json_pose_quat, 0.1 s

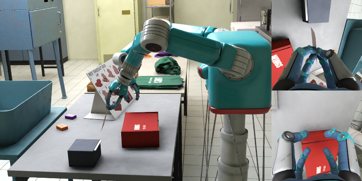R 500 -166 148, -23 -3 -97, -76 63 16, 50, tips 0 -32 123, 31 0 123, 0 32 123, -31 0 123. L 551 157 211, 51 1 -86, 60 72 36, 0, tips 0 4 124, 9 0 123, 0 -8 122, -7 0 123. Base. Camera 198 1634 714, 15 -95 -28, -99 -14 -4
{"right": {"position": [0.500, -0.166, 0.148], "rotation": [0.111, 0.429, -0.896, -0.037], "gripper": 0.050, "thumb": [0.000, -0.032, 0.123], "index": [0.031, 0.000, 0.123], "middle": [0.000, 0.032, 0.123], "ring": [-0.031, 0.000, 0.123]}, "left": {"position": [0.551, 0.157, 0.211], "rotation": [0.241, 0.361, 0.895, 0.104], "gripper": 0.000, "thumb": [0.000, 0.004, 0.124], "index": [0.009, 0.000, 0.123], "middle": [0.000, -0.008, 0.122], "ring": [-0.007, 0.000, 0.123]}, "base": [0.000, 0.000, 0.000]}

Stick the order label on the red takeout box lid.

{"right": {"index": [0.032, 0.000, 0.123], "ring": [-0.032, 0.000, 0.123]}, "left": {"position": [0.525, 0.115, 0.212], "rotation": [0.240, 0.355, 0.898, 0.105], "thumb": [0.000, -0.010, 0.116], "index": [-0.002, 0.003, 0.117], "middle": [-0.001, 0.001, 0.118], "ring": [0.008, 0.000, 0.114]}}
